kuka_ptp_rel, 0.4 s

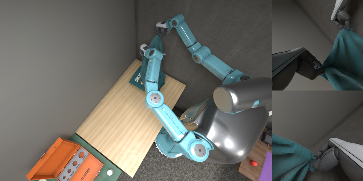R joints 78 13 -10 43 16 -77 -1, 697 -317 577, 11 0 -99, 99 -3 11, 0, tips 15 28 124, 21 43 123, 4 44 124. L joints 98 -3 -89 54 56 -55 52, 643 -77 585, 28 -8 -96, -92 27 -29, 0, tips 17 -35 124, 22 -50 126, 4 -46 125. Torso joints 559. Base. Camera 206 435 1385, 30 -29 -91, -72 -69 -2

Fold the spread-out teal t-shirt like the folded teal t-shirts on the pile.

R: PTP_REL {A1 -1.40, A2 0.13, A3 0.13, A4 1.81, A5 -0.06, A6 0.89, A7 0.28}
R: GRIP(0.2)
L: PTP_REL {A1 -0.40, A2 0.24, A3 -0.51, A4 0.51, A5 -1.49, A6 0.68, A7 1.37}
